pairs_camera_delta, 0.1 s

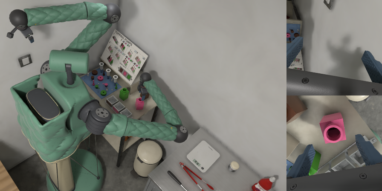R -13 -1 2022, -15 63 77, 23 77 -59, 76. L -684 -364 1431, -31 9 95, -60 -79 -11, 110. Base. Camera 1713, 15 -63 -76

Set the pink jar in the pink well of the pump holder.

R: position x=-1 y=+3 z=+4 | L: position x=-1 y=+0 z=+0 rotation rx=+0.0 ry=+0.1 rz=-0.1 | base forward=+0 left=+0 turn_left=+0.0
